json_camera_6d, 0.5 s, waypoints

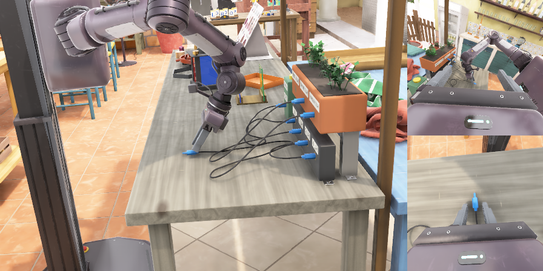R -20 27 1360, -46 83 31, -2 -35 93, 34. L -31 -479 1548, 17 52 -84, -98 -4 -21, 110. Base. Camera 1342, -8 -93 -36
{"right": {"position": [-0.020, 0.027, 1.360], "rotation": [-0.886, -0.427, -0.181, -0.020, -0.354, 0.935], "gripper": 0.034}, "left": {"position": [-0.031, -0.479, 1.548], "rotation": [0.140, -0.855, -0.500, -0.976, -0.035, -0.214], "gripper": 0.110}, "base": [0.000, 0.000, 0.000]}

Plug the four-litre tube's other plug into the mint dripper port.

{"right": {"position": [-0.029, 0.041, 1.366], "rotation": [-0.886, -0.430, -0.174, -0.011, -0.354, 0.935], "gripper": 0.034}, "left": {"position": [-0.031, -0.479, 1.548], "rotation": [0.141, -0.854, -0.501, -0.976, -0.036, -0.214], "gripper": 0.110}, "base": [0.000, 0.000, 0.000]}
